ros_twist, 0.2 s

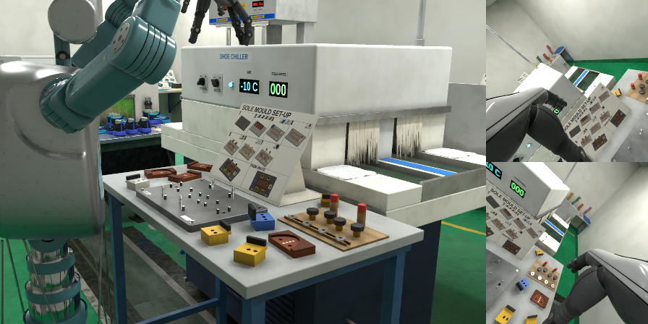R 382 -341 476, 0 0 -100, 100 0 0, 96, tips 15 -12 123, 21 106 124, 4 106 125. L 478 53 571, 0 0 -100, -100 0 0, 96, tips 15 12 123, 21 -106 124, 4 -106 125. Base. Camera 19 -1321 442, 39 89 -23, 92 -39 1

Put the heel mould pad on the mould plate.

right_twist: {linear: {x: 0.000, y: 0.000, z: 0.000}, angular: {x: 0.00, y: 0.00, z: 0.00}}
right_gripper: {position: 0.096}
right_thumb: {thumb_x: 0.000, thumb_y: 0.000, thumb_z: 0.000}
right_index: {index_x: 0.000, index_y: 0.000, index_z: 0.000}
right_middle: {middle_x: 0.000, middle_y: 0.000, middle_z: 0.000}
left_twist: {linear: {x: 0.000, y: 0.000, z: 0.000}, angular: {x: 0.00, y: 0.00, z: 0.00}}
left_gripper: {position: 0.096}
left_thumb: {thumb_x: 0.000, thumb_y: 0.000, thumb_z: 0.000}
left_index: {index_x: 0.000, index_y: 0.000, index_z: 0.000}
left_middle: {middle_x: 0.000, middle_y: 0.000, middle_z: 0.000}
cmd_vel: {linear: {x: 0.006, y: -0.017}, angular: {z: 0.04}}
